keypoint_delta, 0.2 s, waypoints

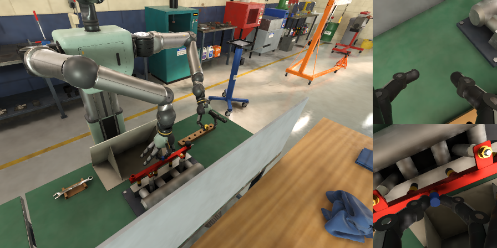R -76 671 602, -8 100 -4, -92 -9 -38, 9, tips 0 -14 144, 23 91 139, 0 13 146, -23 95 135. L 171 691 864, 29 67 -68, -95 23 -18, 44, tips 0 32 145, 23 -99 132, 0 -30 147, -23 -103 129. Base. Camera 833, 3 61 79, 100 -5 0

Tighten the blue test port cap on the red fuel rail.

R502499495490499497504501521t500518491i500498501m500469482r500493505 L500500500504499501495501499t500500500i500495495m500500500r500500500 B500500500
